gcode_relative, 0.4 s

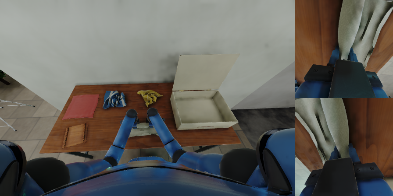R 430 -52 15, 0 0 -100, 100 1 0, 31. L 427 93 15, 0 0 -100, -100 -1 0, 30. Base. Camera 104 -3 858, 60 -2 -80, -4 -100 0

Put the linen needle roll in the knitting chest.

T1 G91 G1 X-0.9 Y0.0 Z-0.2 A0.0 B0.0 C0.0 S26.5
T2 G91 G1 X0.0 Y0.0 Z0.0 A0.0 B0.0 C0.0 S25.8
